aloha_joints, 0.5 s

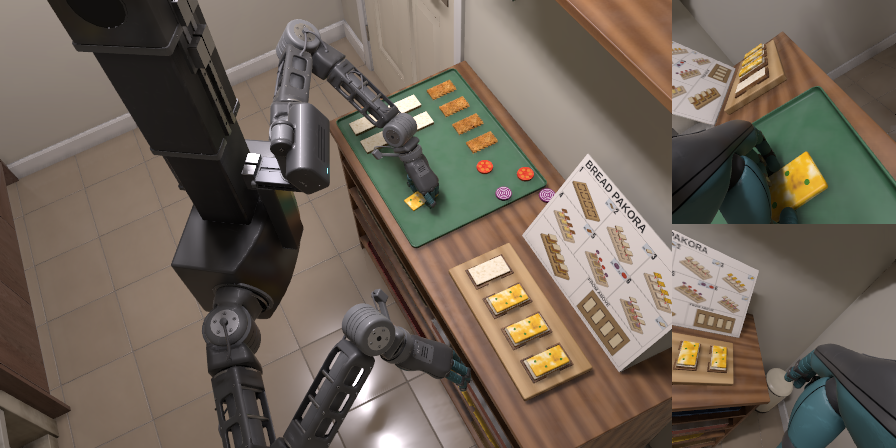R joints 90 68 -58 128 -102 96 -124, 451 -251 1134, 0 0 -100, 100 0 0, 96, tips 15 -12 123, 21 106 124, 4 106 125, -13 107 122. L joints 75 105 -108 132 87 -30 -26, 329 353 802, -1 1 -100, -71 70 1, 27, tips 16 -18 107, 16 -75 108, 6 -44 74, -10 -40 66. Torso joints 283. Base. Camera 541 -691 2404, -23 49 -84, 97 21 -14
[1.314, 1.833, -1.878, 2.297, 1.526, -0.518, -0.454, 0.28, 0.016, -0.018, 0.107, 0.016, -0.075, 0.108, 0.006, -0.044, 0.074, -0.010, -0.040, 0.066, 1.574, 1.184, -1.016, 2.232, -1.782, 1.671, -2.170, 1.00, 0.015, -0.012, 0.123, 0.021, 0.106, 0.124, 0.004, 0.106, 0.125, -0.013, 0.107, 0.122, 0.283, 0.000, 0.000, 0.000]

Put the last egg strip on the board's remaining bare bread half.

[1.315, 1.835, -1.876, 2.299, 1.526, -0.521, -0.452, 0.12, 0.016, -0.021, 0.106, 0.017, -0.072, 0.107, 0.006, -0.044, 0.068, -0.010, -0.040, 0.060, 1.574, 1.185, -1.016, 2.232, -1.782, 1.671, -2.171, 1.00, 0.015, -0.012, 0.123, 0.021, 0.106, 0.124, 0.004, 0.106, 0.125, -0.013, 0.107, 0.122, 0.283, 0.000, 0.000, 0.000]
